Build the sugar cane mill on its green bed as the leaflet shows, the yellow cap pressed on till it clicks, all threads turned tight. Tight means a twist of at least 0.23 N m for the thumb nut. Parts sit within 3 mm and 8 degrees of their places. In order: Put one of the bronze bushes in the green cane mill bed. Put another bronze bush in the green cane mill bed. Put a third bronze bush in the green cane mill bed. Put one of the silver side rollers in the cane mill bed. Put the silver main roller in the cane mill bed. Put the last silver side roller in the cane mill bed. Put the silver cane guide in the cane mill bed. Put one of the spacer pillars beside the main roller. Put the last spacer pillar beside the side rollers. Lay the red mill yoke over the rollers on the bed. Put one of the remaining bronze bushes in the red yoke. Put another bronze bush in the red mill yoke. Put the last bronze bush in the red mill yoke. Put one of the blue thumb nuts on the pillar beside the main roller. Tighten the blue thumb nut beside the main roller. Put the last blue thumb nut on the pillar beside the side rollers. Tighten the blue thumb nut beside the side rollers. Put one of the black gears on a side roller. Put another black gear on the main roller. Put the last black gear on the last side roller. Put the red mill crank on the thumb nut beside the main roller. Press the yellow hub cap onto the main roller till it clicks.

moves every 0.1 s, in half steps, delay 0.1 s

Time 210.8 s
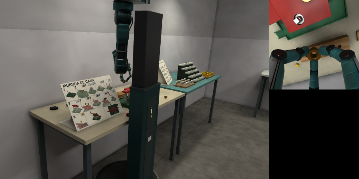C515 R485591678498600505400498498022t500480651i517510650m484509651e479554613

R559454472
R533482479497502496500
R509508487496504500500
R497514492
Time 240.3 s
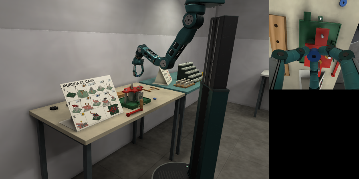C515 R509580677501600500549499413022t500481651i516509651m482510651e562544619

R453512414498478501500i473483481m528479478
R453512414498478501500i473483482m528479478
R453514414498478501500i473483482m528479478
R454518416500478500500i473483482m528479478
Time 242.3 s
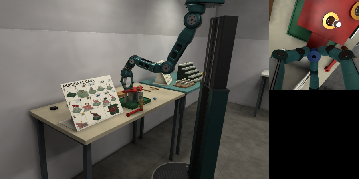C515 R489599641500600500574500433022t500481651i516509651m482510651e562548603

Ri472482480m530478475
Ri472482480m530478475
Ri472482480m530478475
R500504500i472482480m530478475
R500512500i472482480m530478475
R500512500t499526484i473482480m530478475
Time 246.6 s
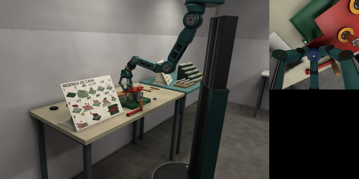C515 R489601641500600500598500479022t500481651i516509651m482510651e564548606

Rt500513494i486491493m516487490
R501496497500498500500t500500501i499500500m501500500
R500498496500494500500t500499500i501500500m499500500
R501500497500492500500t500499499i501500499
R501500497499468498500t500499499i501500499m499501499
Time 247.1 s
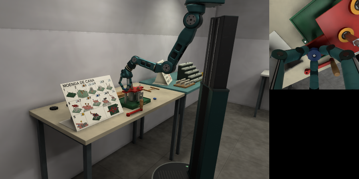C515 R489600641500600500598500481026t500479652i518511653m481511652e564548606

R502500499499428498500t500498499i501500499m498501499
R502500499500400500500t500497500i502501500m497502500
R500500500498390501500i502501499
R498502501498388501500t500499500
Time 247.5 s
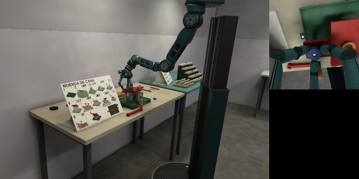C515 R489600641500600500593500536032t500476651i521512652m479512651e561546610

R499500503500388500500
R501500502500388500500t500499501i502501501m499501501
R500500500500388500500t500498501i502501501m498501501
R500500500500390500500t500498501i502501501
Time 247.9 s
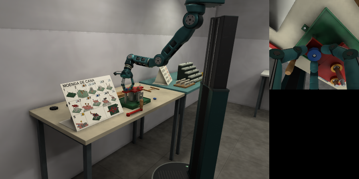C515 R489601641500600500537500593035t500474652i522513652m477513652e551538619

R498498501499390498500t500498501
R497498499500388500500
R499498498501388502500t500499500m499501500
R501500497504388503500
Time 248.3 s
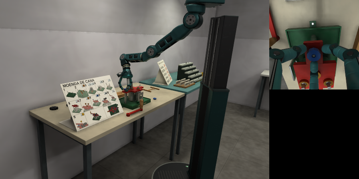C515 R489601641499600500458499591038t500472653i524514652m476514652e537524625

R501498497504388503500
R501498497504388500500
R499500498503388496500
R499500498503388496500
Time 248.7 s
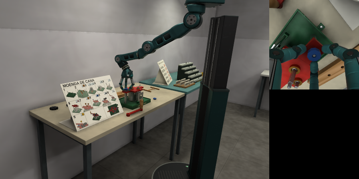C515 R489600641497600500405497531039t500472652i524514652m475514652e529516621

R497500499501388497500
R502502499501390497500
R500500500502388499500
R501502497503388501500
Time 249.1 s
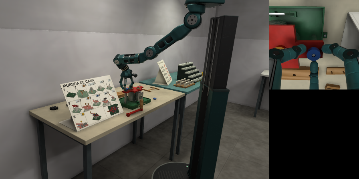C515 R489600641500600499412499452039t500472652i524514652m475514652e532525612

R502502499501388502500
R502500499501388502500
R502500499501388502500
R502502499501388502500
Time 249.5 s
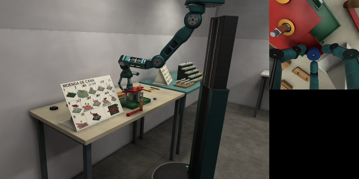C515 R489600641500600499476499403039t500472652i524514652m475514652e545539605

R500502500501390502500
R500500500501390502500
R500500500501388502500
R501500502501412502500
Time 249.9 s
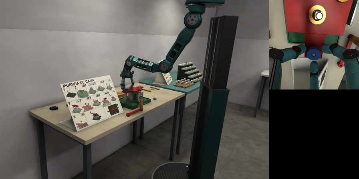C515 R489600641501600499554499416039t500472652i524514652m475514652e558546603

R501500502501456502500
hold
hold
hold
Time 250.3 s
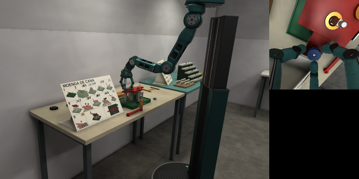C515 R489600641500600500577500436039t500472652i524514652m475514652e563548603

Rt500505500i496498500m504498500
R500500500500502500500m508495500
R500500500500504500500t500505500i496498500m504498500
R500500500500506500500t500505500i496498500m504498500
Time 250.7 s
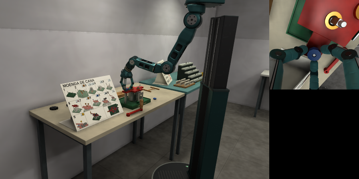C515 R489600641500600500576500435030t500476652i521512652m480511652e563548603

R500500500498508501500i496498500m503498500
R502500499500518500500t500505498i493496497m507496497
R502500499499554498500t500516492i480488488m520488488
R501500497499592498500t500521488i475486483m525486483
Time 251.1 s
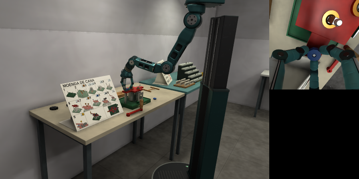C515 R489600641500600500568500426025t500478653i518510652m482510652e562548603

R501500497499614498500i477486485
R499500498500618500500t500522488i475486484m525485483
R499498498502620499500t500524486i473484481m528484480
R501498497501620497500t500525486i471483479m529483479
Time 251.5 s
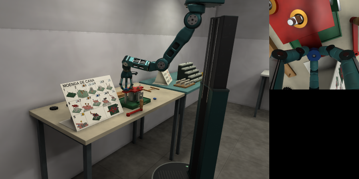C515 R489601641499600499504499400023t500480652i517510651m484509651e553543603

R499498498499620498500t500526485i471483479m530482478
R499498498499620498500
R500498500499620498500
R500498500497620499500
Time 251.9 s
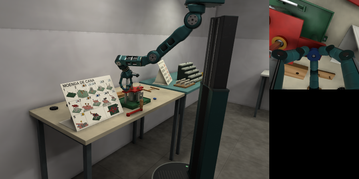C515 R489601641499600500418500442022t500480651i516509651m483510651e538532608

R502498499499620503500
R502498499500620504500
R502498499497620504500
R502498499496620502500
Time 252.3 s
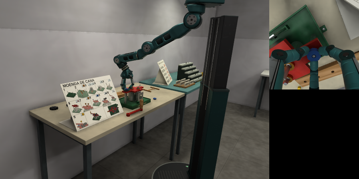C515 R489601641498600501404497526022t500480651i516509651m483510651e528517618

R502498499496620497500
R500498500496620497500
R500498500497620499500m530481477
R502498499498620501500m530481477
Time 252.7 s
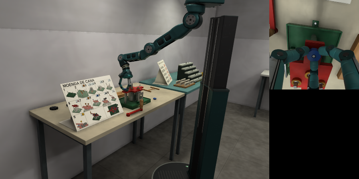C515 R489601641500600501459499591022t500480651i516509651m483510651e533519625

R502498499498620501500m530481477
R502498499498618501500i472483479m530481477
R501498497499620503500i472483479m530481477
R501498497501620502500i472483479m530481477
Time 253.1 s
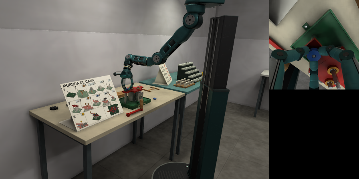C515 R489601641501600500533500594022t500480651i516509651m483510651e548535621

R501498497501620502500i472483479m530481477
R501498497501620502500i472483479m530481477
R501498497503618501500i471483479m530481477
R501498497502612499500m530481477
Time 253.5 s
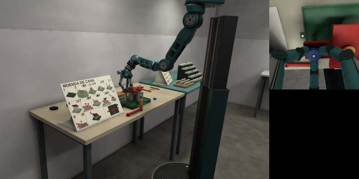C515 R489601641500600499597500524022t500480651i516509651m483510651e560545611

R499498498503576501500m530481477
R499498498503532501500i472483479m530480477
R499498498503508501500i472483479m530480477
Ri472483479m530480477
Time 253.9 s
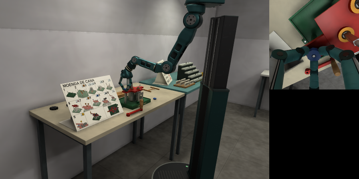C515 R489601641500600499598500479022t500480651i516510651m483510651e564548606

Ri472483479m530480477
Rt500522488i475485483m526483481
R499498498502496499500t500510496i489493495m512492494
R499498498502494499500t500499500i500500501m500500501
R499498498502494499500t500499500i501500500m499501500
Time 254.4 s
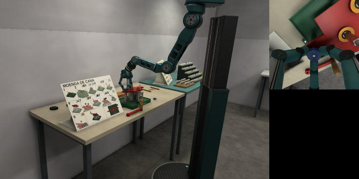C515 R489601641500600499598500480024t500479652i517510652m483510651e564548606

R500498500502488499500t500499499m499501499
R500500500500456500500t500499499i501500498m498501499
R501502502500418500500t500497500i502501499m497502500
R499500503500394500500t500497500i502501499
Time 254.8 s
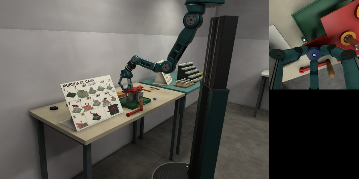C515 R489601641500600500600500503029t500477651i520512651m481511651e563548607

R498498501500388500500t500498500
R498500501500388500500t500499500i502501500m497501500
R498500501500388500500t500499501i502501501m497502501
R499500503498388501500t500498501i502501501
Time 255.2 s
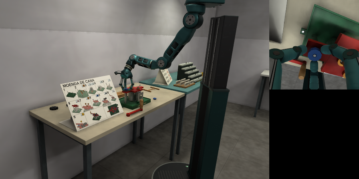C515 R489601641500600501567500575034t500474651i522513651m478513651e556542615

R500500500498390501500i502501501
R500498500500390500500m499501500
R500498500500388500500
R499498498502388499500
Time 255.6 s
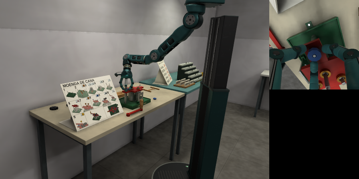C515 R489601641499600500491500600038t500472652i524514652m476514652e544531623

R499498498503388501500
R499498498504388503500
R501498497504388503500
R501500497503388501500
